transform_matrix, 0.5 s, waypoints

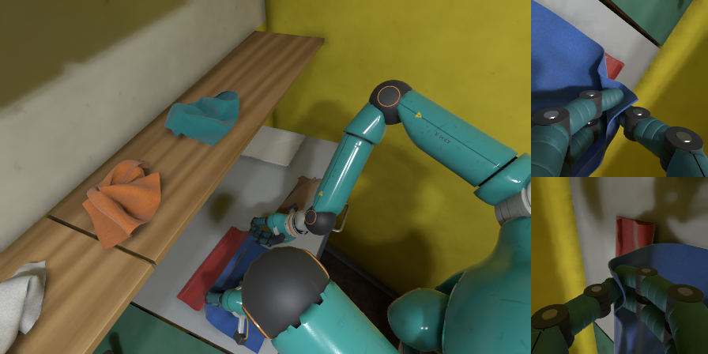R 568 -120 915, 77 9 -63, -63 -5 -78, 0, tips 0 -5 146, 12 4 147, -12 4 148. L 560 88 918, 81 7 -58, 47 50 72, 0, tips 0 1 145, 12 -5 147, -12 -8 148. Base. Camera 236 279 1659, 40 -58 -71, -86 -50 -7
right matrix: 0.104 -0.627 0.772 0.568 -0.994 -0.051 0.092 -0.120 -0.018 -0.777 -0.629 0.915; gripper: 0.000; thumb: 0.000 -0.005 0.146; index: 0.012 0.004 0.147; middle: -0.012 0.004 0.148
left matrix: -0.340 0.470 0.815 0.560 0.861 0.504 0.069 0.088 -0.378 0.725 -0.576 0.918; gripper: 0.000; thumb: 0.000 0.001 0.145; index: 0.012 -0.005 0.147; middle: -0.012 -0.008 0.148
base: 0.000 0.000 0.000

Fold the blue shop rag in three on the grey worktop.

right matrix: 0.092 -0.625 0.775 0.575 -0.996 -0.048 0.079 -0.119 -0.013 -0.779 -0.627 0.904; thumb: 0.000 0.010 0.139; index: 0.012 -0.007 0.141; middle: -0.012 -0.009 0.141
left matrix: -0.339 0.471 0.814 0.568 0.861 0.504 0.067 0.089 -0.379 0.724 -0.576 0.908; thumb: 0.000 -0.012 0.138; index: 0.012 0.007 0.141; middle: -0.012 0.007 0.141
